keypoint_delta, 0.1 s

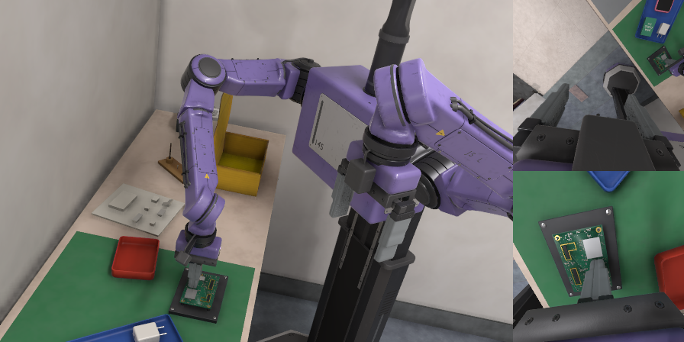R -10 882 948, -1 100 0, -99 -1 13, 0. L 220 442 619, 0 100 0, -50 0 87, 94. Base. Camera 918, 8 51 86, 99 -15 0

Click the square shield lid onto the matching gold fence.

R498495501507499500498499501 L497501498500500499500500499 B500500500
